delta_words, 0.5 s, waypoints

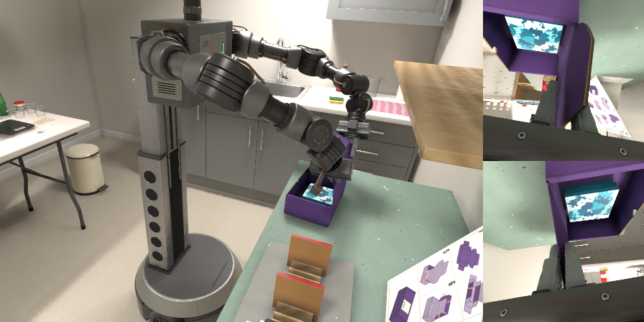R 309 466 834, 40 70 59, -88 11 46, 6. L 399 459 1003, -28 67 -69, 88 -11 -46, 18. Base. Camera 1491, 2 45 89, 100 -5 0

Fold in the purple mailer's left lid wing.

R down 1 tipaway 0 close 1 L right 13 down 10 away 32 tipnear 8 ccw 9 tipleft 3 close 6 B500500500
